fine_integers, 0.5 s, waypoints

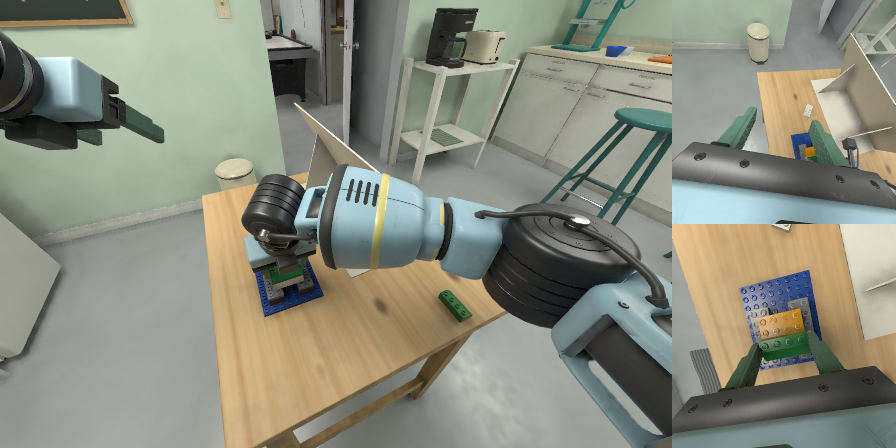R 535 140 74, 28 14 -95, 47 -88 0, 63. L 528 322 344, 73 10 -67, 14 -99 1, 74. Base. Camera 225 7 479, 74 7 -67, 9 -100 0
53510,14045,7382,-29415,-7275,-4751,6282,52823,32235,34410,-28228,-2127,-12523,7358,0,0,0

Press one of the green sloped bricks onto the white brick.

53530,14053,6753,-29433,-7263,-4486,5342,53004,32292,34305,-28241,-2131,-12503,7358,-3,12,2
